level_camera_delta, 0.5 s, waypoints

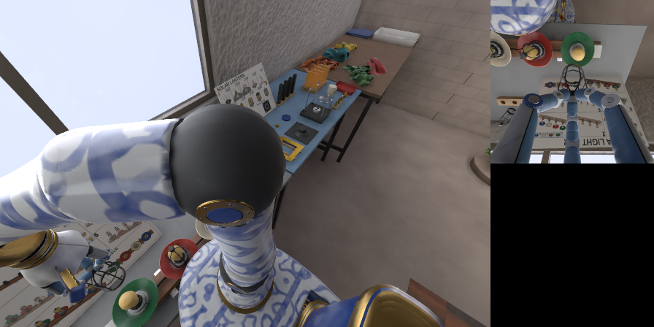R -340 474 106, -6 100 4, -92 -4 -38, 10, tips 0 -13 146, 11 7 145, -11 7 146. Base. Camera 1602, 0 76 65, 100 0 0

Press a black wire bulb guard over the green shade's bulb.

R519533464499500500490t500512494i485491491m516491491 B500500500
